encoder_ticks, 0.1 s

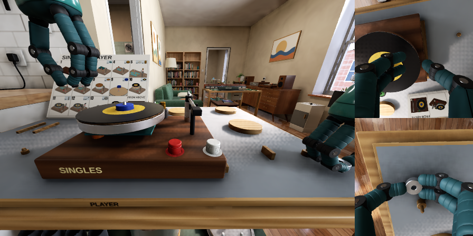R joints 77 94 -64 133 -93 74 148, 369 -295 20, 0 2 -100, -3 100 2, 15, tips 0 -18 129, 12 14 131, -12 14 131. L joints 112 77 -68 121 -73 94 149, 419 195 176, 0 0 -100, 21 98 0, 25, tips 0 22 145, 12 -20 147, -12 -21 146. Torso joints 404. Base. Head 0 19. Camera 192 0 175, 95 0 -32, 0 -100 0
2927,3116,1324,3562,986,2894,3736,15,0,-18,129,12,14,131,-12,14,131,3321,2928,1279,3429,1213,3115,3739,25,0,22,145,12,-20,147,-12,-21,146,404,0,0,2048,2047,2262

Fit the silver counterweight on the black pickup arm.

2935,3123,1332,3565,1003,2902,3732,1,0,-15,127,12,11,129,-12,11,129,3321,2928,1279,3429,1213,3115,3739,26,0,23,145,12,-20,147,-12,-21,146,404,0,0,2048,2047,2262
